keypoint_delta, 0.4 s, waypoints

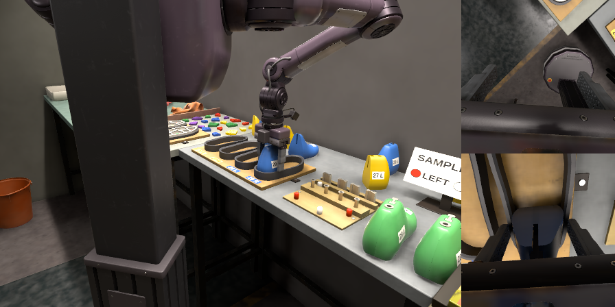R 125 377 918, 0 100 -1, 60 -1 -80, 78. L -397 101 1176, 0 100 0, 97 0 -23, 110. Base. Camera 430, 0 35 94, 100 0 0

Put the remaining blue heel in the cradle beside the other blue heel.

R512424500545499521460500484 L500500500500500500500500500 B500500500
